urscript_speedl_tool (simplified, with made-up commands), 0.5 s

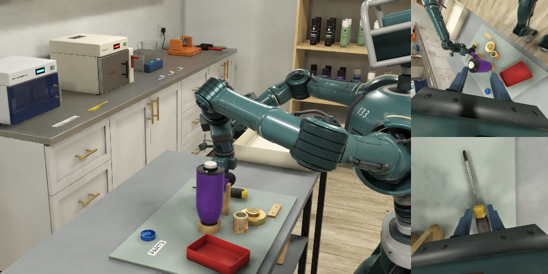R 72 765 1652, 1 100 0, 38 0 92, 36. L 58 439 1245, 18 71 68, 12 68 -73, 51. Base. Camera 1622, 1 33 94, 100 -2 0

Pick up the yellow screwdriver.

right: speedl(in_tool([0.000, 0.000, 0.009, 0.00, 0.00, 0.00]), a=5)
right: rq_move(172)
left: speedl(in_tool([0.000, 0.000, 0.000, 0.00, 0.00, 0.00]), a=5)
left: rq_move(138)
set_base([0.000, 0.000, 0.000])
